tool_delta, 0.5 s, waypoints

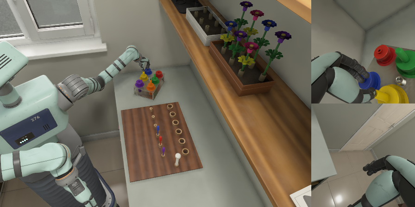R -214 734 237, 0 100 0, 66 0 -75, 81, tips 13 -10 103, 18 89 104, 3 90 105. L -66 942 1190, 1 100 0, -68 0 -74, 21, tips 13 -25 103, 18 -58 105, 3 -58 105. Base. Camera 1096, 1 74 67, 100 -1 0

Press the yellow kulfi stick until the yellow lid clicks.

R507499499500499500500 L501496494500500500508t499509502i500500500m500500500 B500500500
